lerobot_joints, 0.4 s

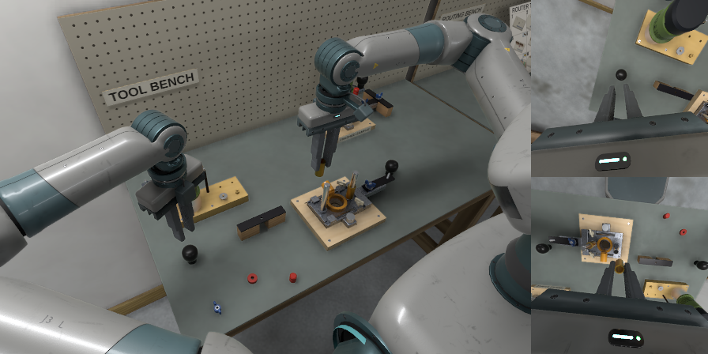R joints 103 32 -89 118 -77 92 -90, 500 -103 195, 1 0 -100, 5 100 0, 21. L joints 106 50 -100 122 99 -87 -83, 509 247 147, 0 1 -100, 45 -89 -1, 20. Torso joints 683. Base. Camera 38 309 761, 61 -34 -71, -49 -87 0
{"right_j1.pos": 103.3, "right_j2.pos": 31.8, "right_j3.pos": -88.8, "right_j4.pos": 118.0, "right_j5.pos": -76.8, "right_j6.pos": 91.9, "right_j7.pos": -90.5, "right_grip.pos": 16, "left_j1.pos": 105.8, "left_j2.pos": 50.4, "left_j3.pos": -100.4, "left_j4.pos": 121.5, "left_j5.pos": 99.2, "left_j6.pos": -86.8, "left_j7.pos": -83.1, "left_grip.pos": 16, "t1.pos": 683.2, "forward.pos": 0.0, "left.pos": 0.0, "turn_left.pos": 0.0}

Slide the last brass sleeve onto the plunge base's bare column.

{"right_j1.pos": 102.7, "right_j2.pos": 33.8, "right_j3.pos": -89.1, "right_j4.pos": 122.8, "right_j5.pos": -77.0, "right_j6.pos": 91.2, "right_j7.pos": -90.0, "right_grip.pos": 0, "left_j1.pos": 105.8, "left_j2.pos": 50.4, "left_j3.pos": -100.4, "left_j4.pos": 121.5, "left_j5.pos": 99.1, "left_j6.pos": -86.8, "left_j7.pos": -83.1, "left_grip.pos": 16, "t1.pos": 683.3, "forward.pos": 0.1, "left.pos": -0.1, "turn_left.pos": 0.0}
